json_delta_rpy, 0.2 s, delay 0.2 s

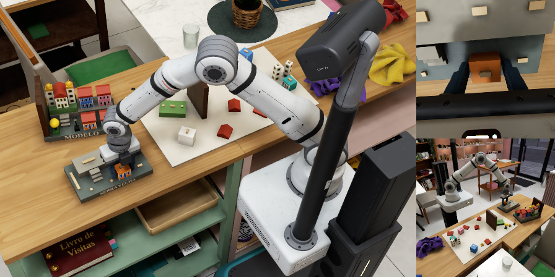R 405 458 46, 0 0 -100, 1 -100 0, 52. Base. Camera -591 812 1437, 54 -36 -76, -50 -86 5

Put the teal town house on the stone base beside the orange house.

{"arm": {"position": {"x": 0.2, "y": -6.0, "z": 24.0}}}
